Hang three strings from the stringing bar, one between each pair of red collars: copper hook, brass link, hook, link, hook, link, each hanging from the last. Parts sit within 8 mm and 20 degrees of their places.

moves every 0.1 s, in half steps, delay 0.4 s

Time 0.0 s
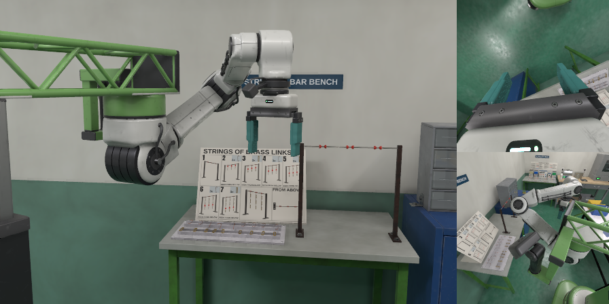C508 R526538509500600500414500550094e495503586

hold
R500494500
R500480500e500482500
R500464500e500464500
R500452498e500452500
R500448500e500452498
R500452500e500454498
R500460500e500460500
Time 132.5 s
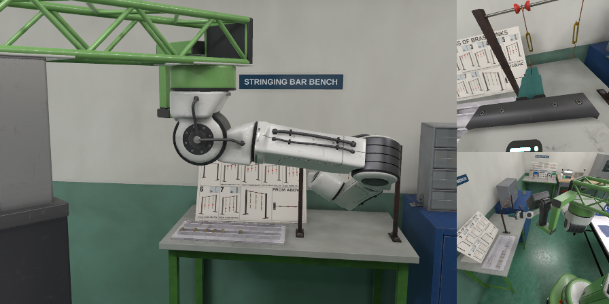C508 R579577631514514598599500485000e579539496

hold
R499486508500494500500
R503478516498488500500
R507482517
R507490515
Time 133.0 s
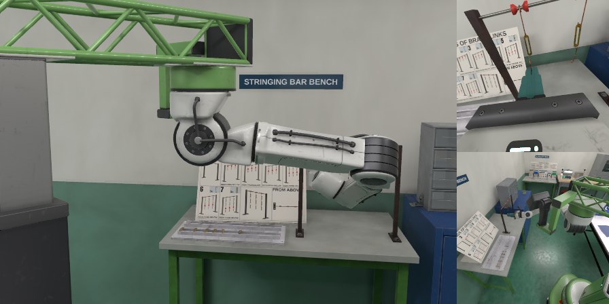C508 R579576633515514598599500485000e579540498

R500494514
R500498512
R500502510502500500500
R502504510506502501500
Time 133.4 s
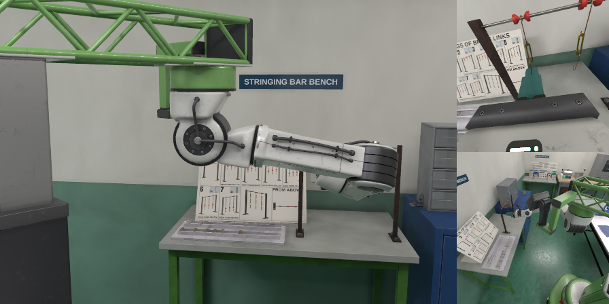C508 R580574636510515598600500490000e579544498

R501506508510502500500
R499508504514504498500e488544502
R500514502516506497500
R500512502514504498500
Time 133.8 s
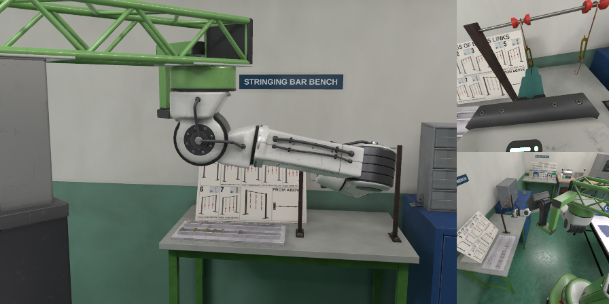C508 R580573638509515598600500491000e579545500

R500508502510502500500
hold
R498500500500500500500
hold
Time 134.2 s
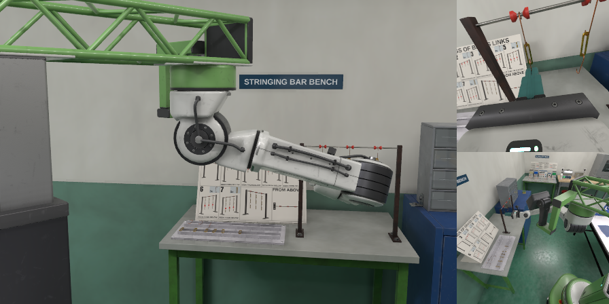C508 R580575640512506599599500488000e576553501

hold
hold
hold
R500498500500500500510
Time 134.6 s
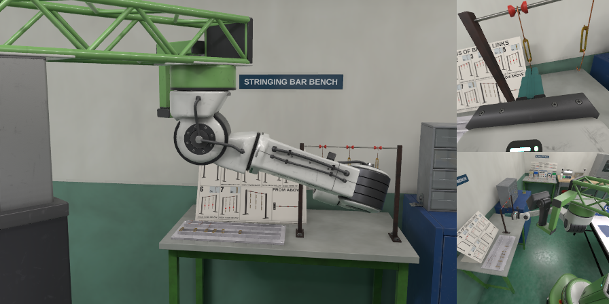C508 R580576640513501599599500487000e575556501

hold
hold
hold
hold
